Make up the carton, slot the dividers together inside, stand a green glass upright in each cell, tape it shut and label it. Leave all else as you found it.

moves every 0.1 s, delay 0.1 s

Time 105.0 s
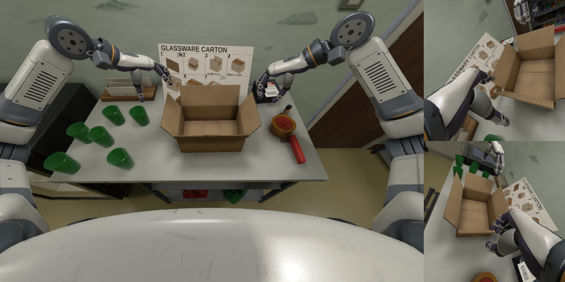C557 R551581348489598485412497547027t515526624i521567626m504568625r488566622l472568609e622572289 L452579356514599503429512430096t515512623i521398626m504394625r487393622l472396602e377571287 E500557

R515498494494505500500t500503500i500494500m500495500r500496500l500496500 L486499513502489501500
Rt500503500m500497500 L494500505501495500500
Rt500502499i500497499
R499500500t500508498i500496498m500497499 L500500500
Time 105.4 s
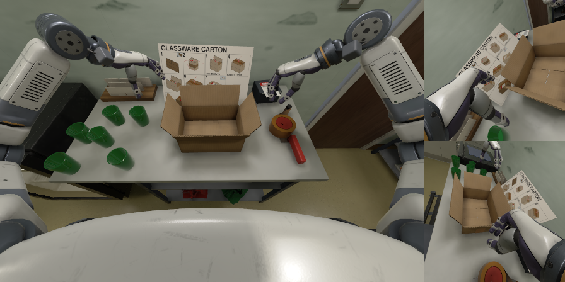C557 R556580345487597479414500552013t515532624i521560626m504560625r488560622l472562609e626570285 L447579361513599506439513422096t515512623i521398626m504394625r487393622l472396602e376570285 E500557

Rt500502499i500498499m500499499
Rt500506498i500497499m500498499
R501500500t501509497i499495499m500498499
R502500500t501511496i499494498m500497499 B500501500
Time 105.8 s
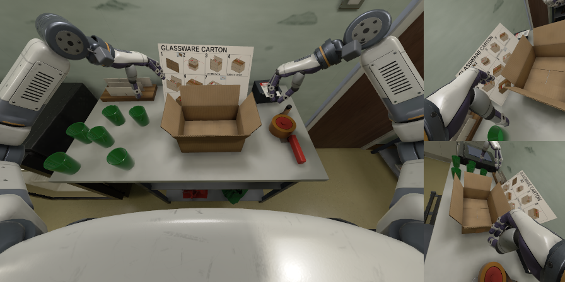C557 R556580345488597479414500552005t516538623i521557624m504558624r488560622l472562609e626570285 L447579361513599506439513422096t515512623i521398626m504394625r487393622l472396602e376570285 E500557

R503500500t501507498i500496499 B500503500
R505500500t499491503i501505502m500503501 B500505500
R506500500e504496496 B500507500
R508500500t499492503 B500508500
